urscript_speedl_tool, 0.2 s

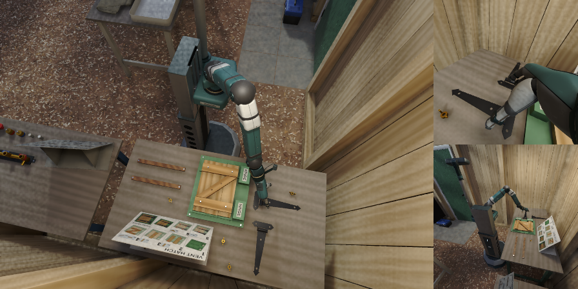R 262 1226 220, 49 87 -9, -19 0 -98, 72, tips 15 -12 123, 15 106 123, 7 44 74. Base. Camera 2198, -1 92 38, 100 1 0

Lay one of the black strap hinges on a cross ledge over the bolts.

speedl(in_tool([0.000, 0.000, 0.000, 0.00, 0.00, 0.00]), a=5)
rq_move(64)
set_thumb([0.000, 0.000, 0.000])
set_index([0.000, 0.000, 0.000])
set_middle([0.000, 0.000, 0.000])
set_base([0.105, 0.000, -0.04])
